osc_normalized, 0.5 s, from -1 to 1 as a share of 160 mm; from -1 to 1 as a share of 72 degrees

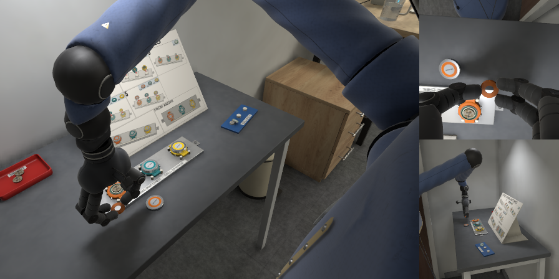R 555 118 935, 0 0 -100, 0 100 0, 21, tips 0 -23 159, 15 20 161, -15 20 161. Base. Camera 109 281 1511, 51 -56 -65, -74 -68 0

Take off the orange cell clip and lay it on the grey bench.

[-0.090, 0.047, -0.260, 0.000, 0.000, 0.000, 0.92, 0.000, 0.000, 0.000, 0.000, 0.000, 0.000, 0.000, 0.000, 0.000, 0.000, 0.000, 0.000]
